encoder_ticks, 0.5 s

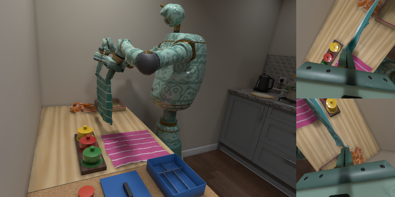R joints 60 24 -43 97 100 -118 -1, 524 -91 337, 24 35 -90, 97 0 26, 2. L joints 76 49 -72 127 96 -105 55, 435 160 334, 39 -14 -91, -75 -62 -23, 2. Torso joints 452. Base. Camera 351 1169 537, -15 -95 -28, -99 12 10
2728,2317,1555,3147,3190,708,2035,2,2908,2601,1227,3495,3145,854,2672,2,452,0,0,2048

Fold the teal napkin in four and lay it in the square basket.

2728,2317,1555,3147,3190,708,2035,5,2910,2602,1227,3497,3147,851,2673,0,452,0,0,2048
